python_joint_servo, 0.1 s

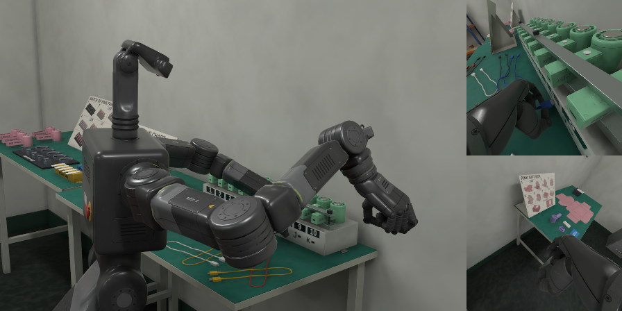R joints 106 77 -80 105 -109 91 -99, 471 -433 323, 15 26 -96, 65 -76 -10, 14, tips 17 27 106, 17 67 108, 6 44 75, -10 40 66, -22 39 60. L joints 77 30 -100 77 -134 99 -15, 565 298 23, 39 13 -91, 25 -97 -3, 3, tips 18 -36 105, 18 -63 107, 6 -46 62, -11 -43 56, -22 -42 51. Torso joints 299. Base. Camera -223 -1428 776, 32 91 -25, 94 -33 1
right.servo_j([1.847, 1.338, -1.401, 1.837, -1.897, 1.585, -1.736])
right.gripper.move(0.014)
right.move_thumb(0.017, 0.027, 0.106)
right.move_index(0.017, 0.067, 0.108)
right.move_middle(0.006, 0.044, 0.075)
right.move_ring(-0.010, 0.040, 0.066)
right.move_little(-0.022, 0.039, 0.060)
left.servo_j([1.344, 0.527, -1.748, 1.340, -2.342, 1.719, -0.254])
left.gripper.move(0.003)
left.move_thumb(0.018, -0.036, 0.105)
left.move_index(0.018, -0.063, 0.107)
left.move_middle(0.006, -0.046, 0.062)
left.move_ring(-0.011, -0.043, 0.056)
left.move_little(-0.022, -0.042, 0.051)
torso.move(0.299)
base.move(0.000, 0.000, 0.000)

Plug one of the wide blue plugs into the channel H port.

right.move_thumb(0.017, 0.026, 0.107)
right.move_index(0.017, 0.068, 0.108)
right.move_middle(0.006, 0.043, 0.074)
right.move_ring(-0.010, 0.041, 0.066)
right.move_little(-0.021, 0.039, 0.060)
left.servo_j([1.345, 0.522, -1.747, 1.324, -2.342, 1.713, -0.263])
left.gripper.move(0.000)
left.move_thumb(0.018, -0.042, 0.103)
left.move_index(0.019, -0.057, 0.105)
left.move_middle(0.006, -0.045, 0.063)
left.move_ring(-0.010, -0.043, 0.056)
left.move_little(-0.021, -0.042, 0.051)
